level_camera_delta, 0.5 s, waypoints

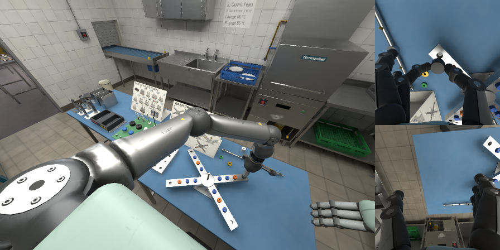R 449 451 50, 0 100 0, -86 0 50, 126, tips 0 -75 145, 23 74 147, 0 74 147, -23 74 147. L 323 657 319, 8 100 6, -70 10 -71, 22, tips 0 21 145, 23 -77 145, 0 -19 146, -23 -78 145. Base. Head 30 43. Camera 786, 0 69 73, 100 0 0

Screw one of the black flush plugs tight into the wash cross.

R501500499t500500500i500500500m500500500r500500500 L501521500500499500485t500491497i500500500m500514495r500500500 B500500500
